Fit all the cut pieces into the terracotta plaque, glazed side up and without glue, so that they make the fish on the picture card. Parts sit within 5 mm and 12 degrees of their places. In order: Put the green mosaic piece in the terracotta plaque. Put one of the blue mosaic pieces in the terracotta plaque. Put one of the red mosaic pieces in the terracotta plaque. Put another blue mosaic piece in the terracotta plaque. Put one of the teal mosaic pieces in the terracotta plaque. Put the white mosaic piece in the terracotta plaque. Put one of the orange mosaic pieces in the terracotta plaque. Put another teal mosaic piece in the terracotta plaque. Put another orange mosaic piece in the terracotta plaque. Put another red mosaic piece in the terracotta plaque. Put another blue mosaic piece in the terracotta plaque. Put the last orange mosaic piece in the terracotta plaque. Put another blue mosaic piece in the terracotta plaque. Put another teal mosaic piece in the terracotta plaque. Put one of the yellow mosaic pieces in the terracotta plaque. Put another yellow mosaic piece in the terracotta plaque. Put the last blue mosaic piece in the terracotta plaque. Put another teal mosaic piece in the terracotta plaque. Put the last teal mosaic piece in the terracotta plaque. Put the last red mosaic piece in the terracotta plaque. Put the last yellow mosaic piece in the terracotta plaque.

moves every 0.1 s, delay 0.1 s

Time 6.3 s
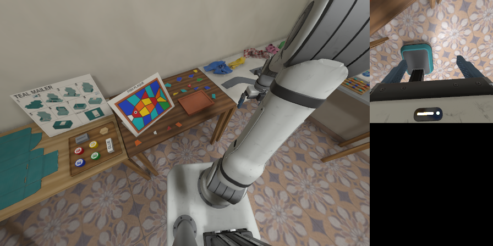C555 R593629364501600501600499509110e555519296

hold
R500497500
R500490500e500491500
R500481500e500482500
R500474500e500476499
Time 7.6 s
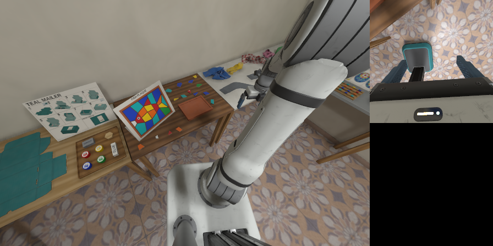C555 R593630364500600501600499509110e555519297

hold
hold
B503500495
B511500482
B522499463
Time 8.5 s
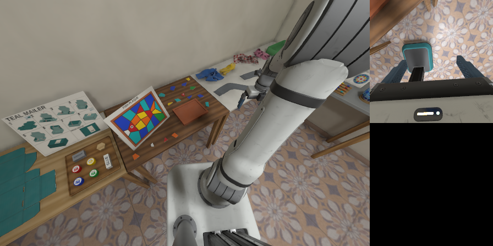C555 R593630364501600501600499509110e555519296

R501500499 B542494411
B535494420
B525493439
B514489473
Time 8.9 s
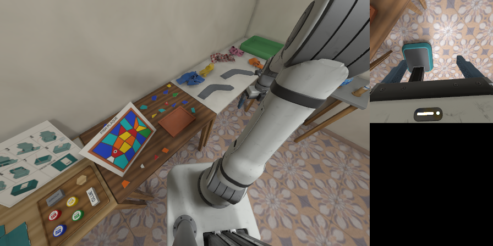C555 R594630363501600500600499509110e555519295

R499500501 B506487505
R498499499 B505486524
B508487542
R499501502 B512487562
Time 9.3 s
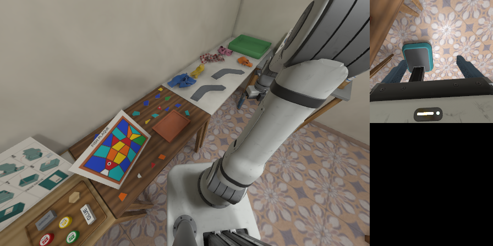C555 R593629364500600501600499509110e555519298

R499500502 B515487582
B517488601
R499500501 B519490618
R498500500500499500500 B520491628
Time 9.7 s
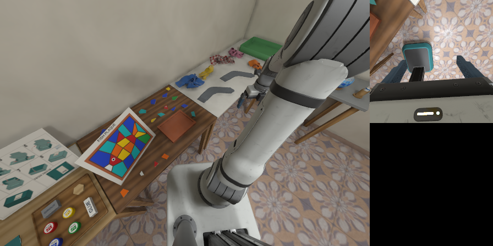C555 R593629364500600501600499509110e555519296

B520493632
B519494630
R501500499 B518497617
B516498599
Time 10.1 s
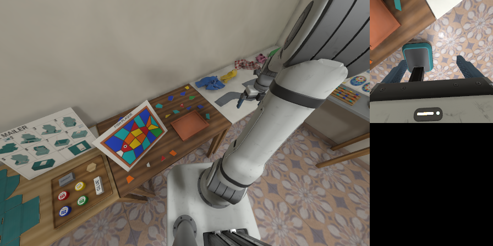C555 R592629364500600501600500510110e554519297

B511497580
R503499497 B507499554
R502500498500501500500
hold
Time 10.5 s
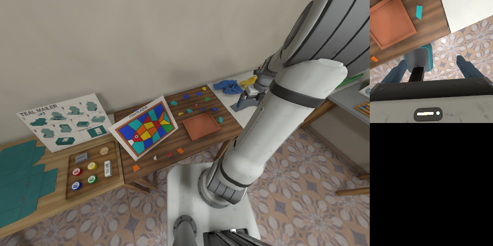C555 R593629364501600501600499509110e555519297

R502500499
hold
hold
hold
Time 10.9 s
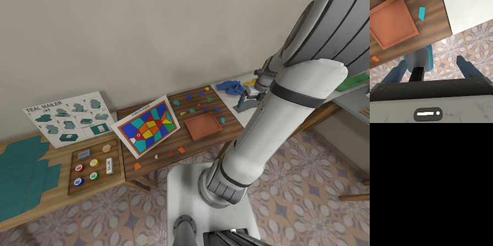C555 R593630364501600500600499509110e555519296

hold
hold
R500500500
hold
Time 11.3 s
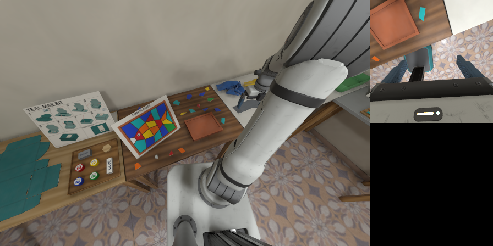C555 R593630364501600501600499509110e555519296

R499500502500502500460 B500500500
R496501509500505500460
R493504519500511500460
R489508531500518500460
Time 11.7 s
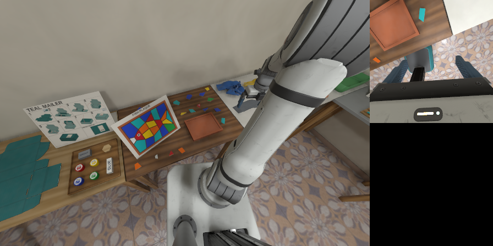C555 R592630367501600501600499504097e555520299

R485514541500525500462
R482520548500529500500
R481526552500532500500
R481529553500532500500
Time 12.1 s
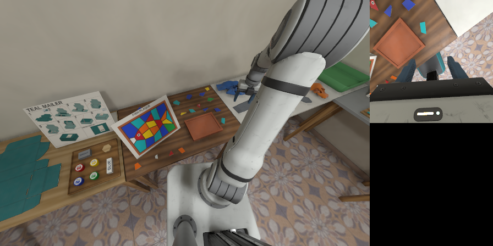C555 R587635381501600500597499474065e557524309

R481532552501532500500
R482534550501531500500
R482536549501530500500
R483537548501529500500
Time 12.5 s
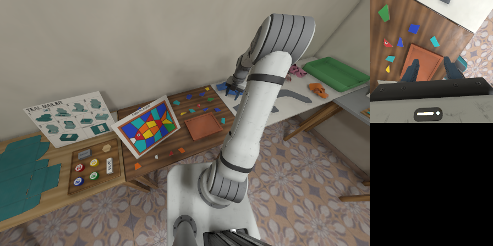C555 R579647401501600500576499435054e557536328

R483538548501529500500
R483539547501529500500
R483541546501528500500
R484542545501527500500
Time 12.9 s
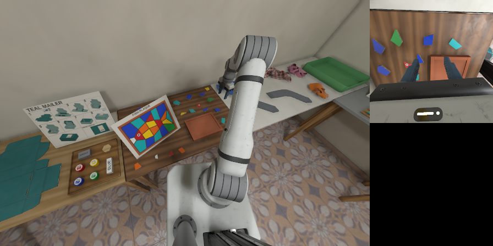C555 R571665423500600500539500408054e555557349

R484543545501527500500
R484543544501527500500
R485544541501525500500
R488546535501521500500
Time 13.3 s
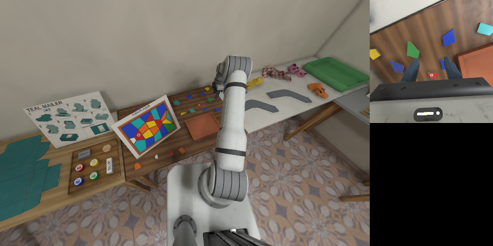C555 R565680439500600500507500400054e553575359

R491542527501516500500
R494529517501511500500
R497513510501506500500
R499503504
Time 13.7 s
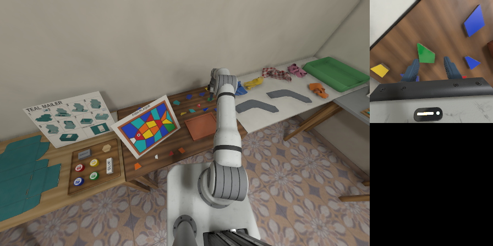C555 R561696450500600500483500401054e551598366

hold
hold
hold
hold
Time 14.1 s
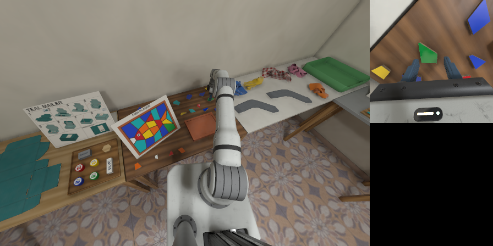C555 R561697451500600500481500402054e550600366

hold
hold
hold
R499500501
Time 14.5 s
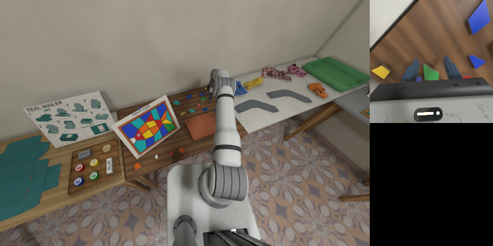C555 R561697451500600500481500402054e550600366

R497500502500501500500
R493500503
R491499504500501500500
R491500504500501500500
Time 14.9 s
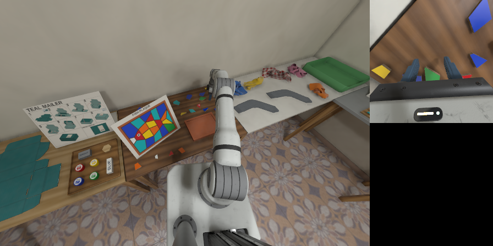C555 R559697452500600500480500402054e549602367

R492500504
R494500503500501500500
R496500502
hold
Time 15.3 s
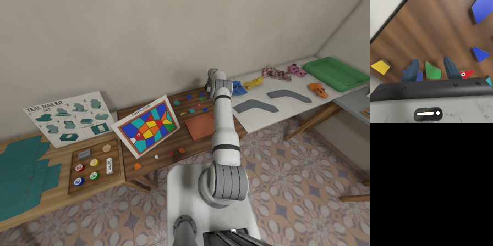C555 R556697453500600500479500402054e548604367

hold
hold
R497499500500495500496
R494498501500489500500
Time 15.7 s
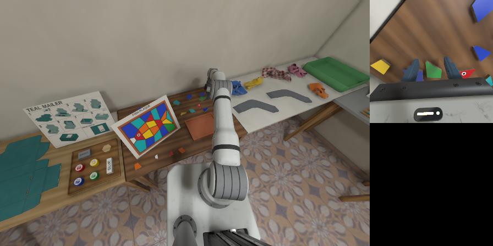C555 R556697454500600500479500402054e548604367

R489499503501480500500
R486500504501472500500
R482500504500464500500
R480499505500460500500
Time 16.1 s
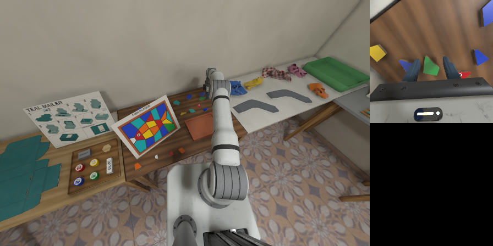C555 R552697455500600501504501400050e546605367

R482500505500463500500
R485500504500470500500
R490500503500480500500
R494499502501488500500
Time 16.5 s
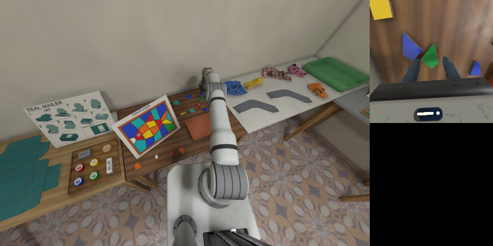C555 R544697457500600501555501416050e541609368

R497500500
R499499500500498500500
hold
hold
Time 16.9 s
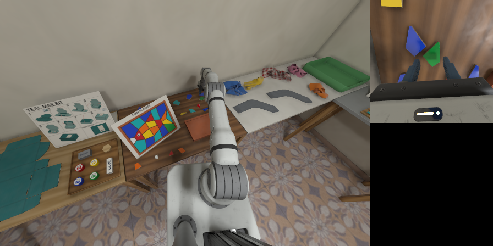C555 R543697457500600501561501421050e541609368

hold
R500507499
R499515499
R499519499
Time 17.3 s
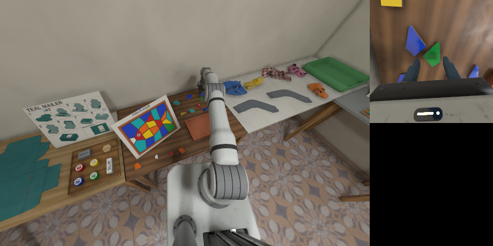C555 R543699457500600501561501421050e541611368

R500515501
R500511500
R500506500500501500490
R500502500
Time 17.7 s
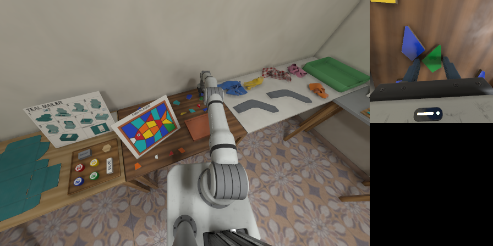C555 R543704457500600501561501421050e541616368

hold
R501499500
hold
hold
hold
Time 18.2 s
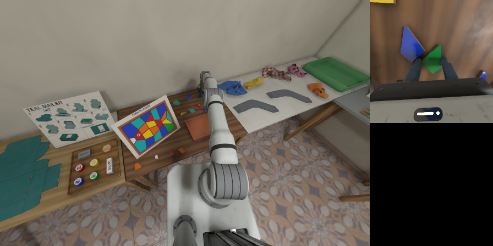C555 R543705457500600501560501420044e541617368

hold
R500500500
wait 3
R500491500
R500482499500499500500
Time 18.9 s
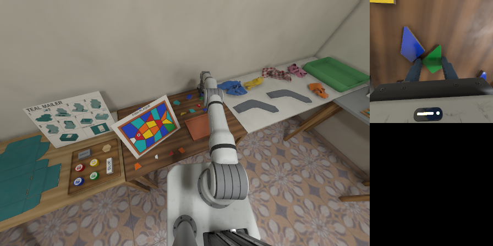C555 R543705457500600501560501420044e541617368

R501475497501498500500
R502474493500495500500
R504477484500487500500
R506482472500478500500
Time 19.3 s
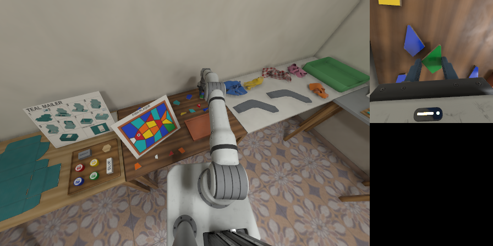C555 R543697456500600501563501422044e541606368

R510490458500468500500
R513495449499460500500
R514499444499457499500
R513500444499456499500
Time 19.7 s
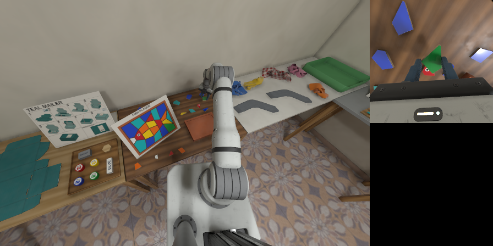C555 R548692439500600502592501461044e544577361

R512500444499456500500
R513500444499456500500
R514500444499456500500
R513500444499456499500
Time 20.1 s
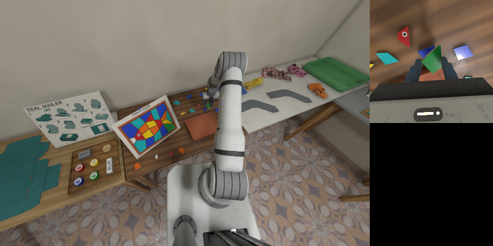C555 R552692419500600502599500514044e547565355

R513500445499456499500
R513500446499456500500
R513499445499456500500
R513500446500457500500
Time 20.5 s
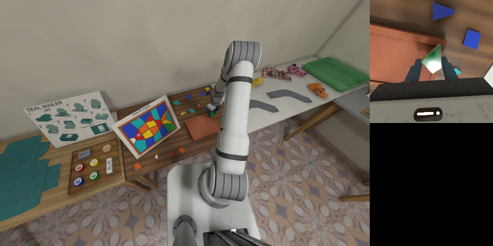C555 R558692397500600501573499569044e550554348

R511504453500462500500
R509507463500469500500
R506507475499479499500
R504505484499487499500
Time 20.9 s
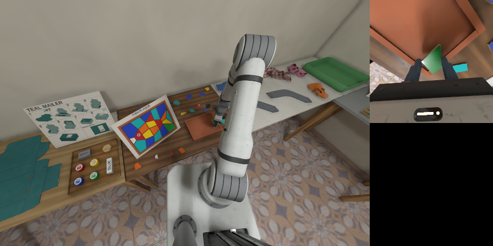C555 R562694378500600502528498596044e555549343

R502503492500494500500
hold
R500500500500500500500
hold
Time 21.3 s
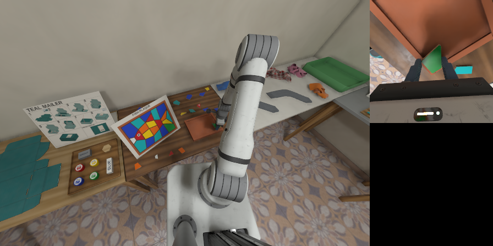C555 R563695373500600501516499599044e556549342

hold
hold
R500501501
R499503502500501500500
R499505502500502500500
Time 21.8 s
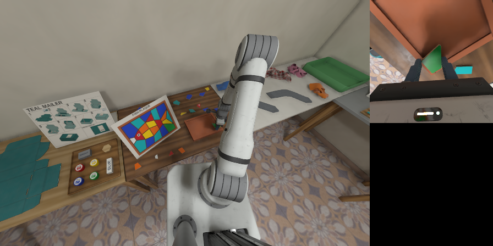C555 R563695374500600501516499599044e556549343

R499505501
R500505500
R500506500
R500506500
